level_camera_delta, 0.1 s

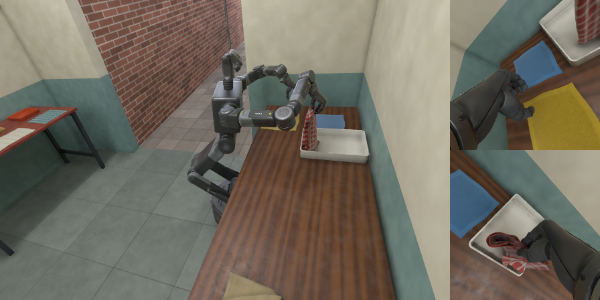R 447 729 1318, -20 98 6, 95 21 -24, 0, tips 18 35 126, 22 51 126, 2 47 125, -12 44 120, -27 49 109. L 386 783 1638, -7 100 5, -98 -8 20, 43, tips 15 -18 124, 21 -76 126, 4 -76 126, -13 -76 122, -28 -78 109. Base. Camera 986, -8 58 81, 99 13 0

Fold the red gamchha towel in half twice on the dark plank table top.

R502489499500494497500t501541480i497478489m503490494r501499500l500500500 L500500500500500500499t500500500i500501500m500501500r500500500l500501500 B500500500
